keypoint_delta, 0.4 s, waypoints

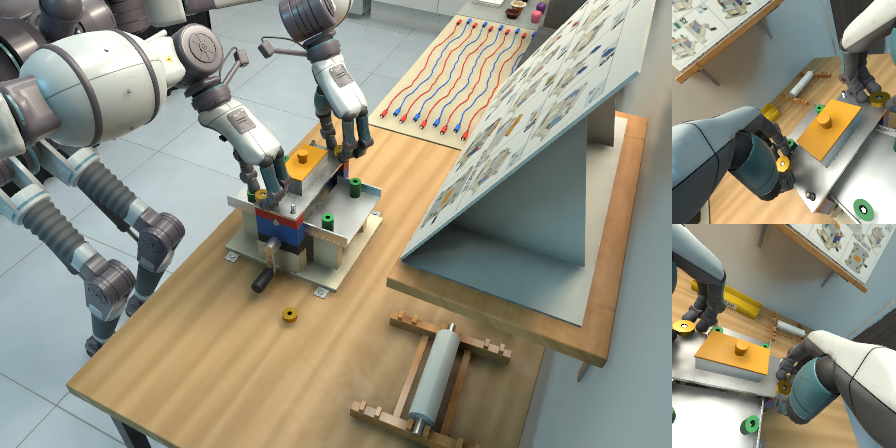R -126 631 759, 1 100 1, 72 0 -69, 23, tips 22 38 152, 35 82 154, 8 81 153. L 13 633 898, -1 100 2, -67 -2 75, 24, tips 22 -36 152, 34 -82 154, 7 -80 154. Base. Camera 1607, 1 68 73, 100 -1 0

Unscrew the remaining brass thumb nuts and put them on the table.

R504502501522500515470500481t500499501i499495500m501500501 L502500502525502503475500491t499498501i500504501m502498501 B500500500
